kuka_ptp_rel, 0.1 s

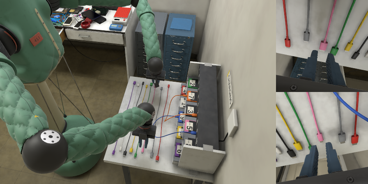R joints 92 40 -124 105 -106 75 -22, 718 -261 54, 1 -31 -95, 100 3 0, 17. L joints 75 39 -100 105 -113 91 -18, 702 183 53, -1 31 -95, -100 -3 0, 19. Torso joints 798. Base. Camera 842 -772 1080, -17 63 -76, 97 23 -3

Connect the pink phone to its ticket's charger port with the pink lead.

R: PTP_REL {A1 -0.28, A2 -0.07, A3 -0.06, A4 -0.14, A5 -0.22, A6 -0.18, A7 0.09}
L: PTP_REL {A1 -0.10, A2 -0.18, A3 -0.03, A4 -0.12, A5 -0.06, A6 -0.04, A7 0.10}
